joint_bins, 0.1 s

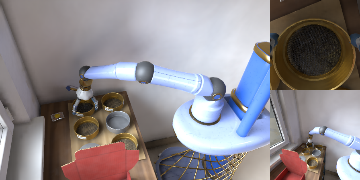R joints 7 68 -37 57 41 55 96, 669 -264 52, 17 -8 -98, -74 -67 -7, 126, tips 0 -72 148, 61 35 147, -62 35 147. Torso joints 525. Base. Camera 604 665 1005, -18 -71 -68, -97 22 2

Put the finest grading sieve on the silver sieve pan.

124 117 127 142 126 126 123 198 128 128 128 128 128 128 128 128 128 128 128 128 128
